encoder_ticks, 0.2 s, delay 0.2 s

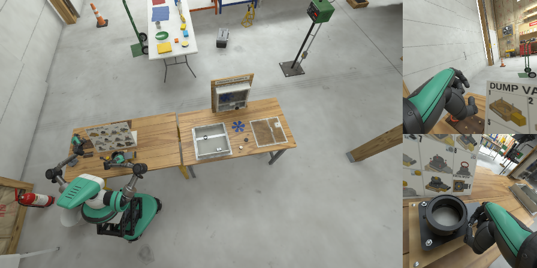R joints 127 31 -100 126 72 -94 127, 454 -28 77, 8 15 -99, 87 -50 0, 0, tips 18 35 106, 19 55 107, 7 45 63, -11 43 56, -22 42 50. L joints 108 63 -70 120 26 -102 99, 595 325 271, 66 18 -73, -38 -75 -54, 13, tips 17 -27 106, 17 -67 108, 7 -44 74, -10 -40 66, -21 -39 60. Torso joints 154. Base. Camera -25 -989 1757, 44 10 -89, 10 -99 -7
3498,2396,916,3484,2871,977,3495,0,18,35,106,19,55,107,7,45,63,-11,43,56,-22,42,50,3282,2766,1253,3409,2342,888,3176,13,17,-27,106,17,-67,108,7,-44,74,-10,-40,66,-21,-39,60,154,0,0,2048

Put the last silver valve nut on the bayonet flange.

3489,2395,907,3486,2858,982,3502,0,18,40,103,20,50,105,7,44,64,-10,43,56,-21,41,51,3282,2766,1253,3409,2342,888,3176,13,17,-27,107,17,-67,108,7,-44,74,-10,-40,66,-21,-39,60,154,0,0,2048
